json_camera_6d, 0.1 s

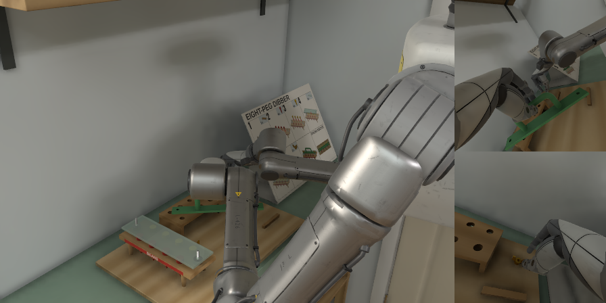R -4 105 1397, -24 86 45, -64 -49 60, 7, tips 16 33 134, 17 67 136, 7 47 81, -11 44 71. L -21 102 1159, 1 61 79, -2 79 -61, 8, tips 16 -38 134, 24 -62 135, 6 -62 135, -11 -61 131. Camera 759, 2 -90 -44
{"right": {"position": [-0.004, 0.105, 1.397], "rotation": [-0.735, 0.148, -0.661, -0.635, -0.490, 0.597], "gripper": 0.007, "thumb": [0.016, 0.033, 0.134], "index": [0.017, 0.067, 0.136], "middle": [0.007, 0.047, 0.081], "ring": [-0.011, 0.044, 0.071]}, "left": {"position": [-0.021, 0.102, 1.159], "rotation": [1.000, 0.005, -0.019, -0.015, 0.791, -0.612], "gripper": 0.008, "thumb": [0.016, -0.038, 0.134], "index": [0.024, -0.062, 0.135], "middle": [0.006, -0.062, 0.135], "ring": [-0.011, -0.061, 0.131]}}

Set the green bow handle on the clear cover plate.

{"right": {"position": [-0.004, 0.104, 1.397], "rotation": [-0.736, 0.149, -0.661, -0.635, -0.490, 0.597], "gripper": 0.008, "thumb": [0.016, 0.034, 0.135], "index": [0.017, 0.067, 0.136], "middle": [0.007, 0.048, 0.080], "ring": [-0.011, 0.044, 0.071]}, "left": {"position": [-0.048, 0.101, 1.135], "rotation": [0.981, 0.087, -0.172, -0.174, 0.779, -0.602], "gripper": 0.000, "thumb": [0.013, -0.065, 0.123], "index": [0.022, -0.049, 0.130], "middle": [0.006, -0.054, 0.132], "ring": [-0.011, -0.057, 0.130]}}
